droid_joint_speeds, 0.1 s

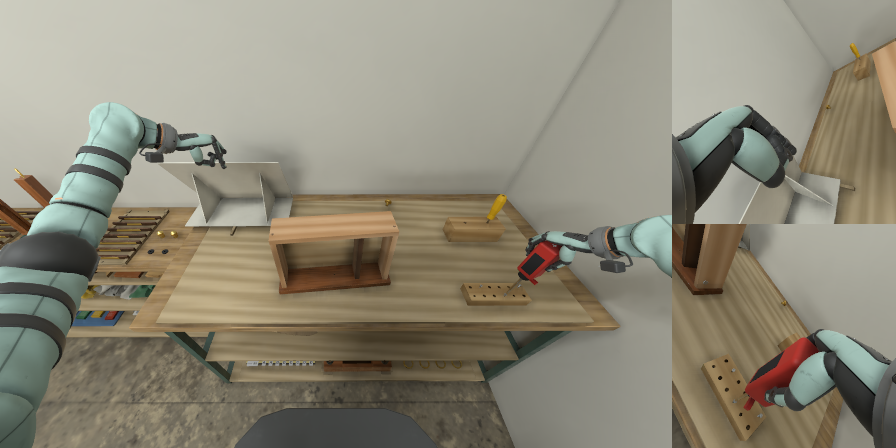R joints 9 73 -2 84 112 -71 -6, 446 -506 221, 0 8 -100, 94 34 2, 35, tips 9 16 104, 13 63 105, 2 64 105. L joints 63 46 -14 50 115 -88 -18, 644 300 376, 17 -30 -94, -67 66 -33, 0, tips 18 -37 68, 15 -40 105, 5 -37 63. Torso joints 386. Base. Head 0 42. Camera 86 -2 683, 73 0 -68, 0 -100 0

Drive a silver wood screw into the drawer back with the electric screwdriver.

[-0.03, -0.02, 0.01, -0.02, 0.00, 0.01, -0.05, 0.75, 0.000, 0.000, 0.000, 0.000, 0.000, 0.000, 0.000, 0.000, 0.000, 0.00, 0.00, 0.00, 0.00, 0.00, 0.00, 0.00, 1.00, 0.000, 0.000, 0.000, 0.000, 0.000, 0.000, 0.000, 0.000, 0.000, 0.000, 0.000, 0.000, 0.00, 0.00, 0.00]
